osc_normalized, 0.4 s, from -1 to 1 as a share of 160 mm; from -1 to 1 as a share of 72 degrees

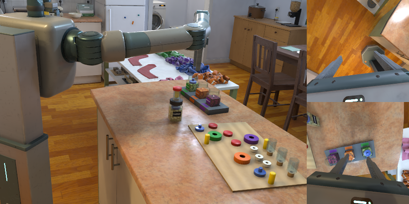R 713 -474 185, 0 -1 -100, 89 45 0, 71. L 458 313 305, 0 0 -100, 0 -100 0, 128. Base. Camera -928 -935 668, 85 36 -39, 41 -91 5

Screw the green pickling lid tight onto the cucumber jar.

[-0.515, -0.286, -0.088, 0.003, 0.000, 0.071, -0.19, -0.002, -0.007, 0.003, 0.000, 0.000, 0.000, -1.00, 0.000, 0.000, 0.000]
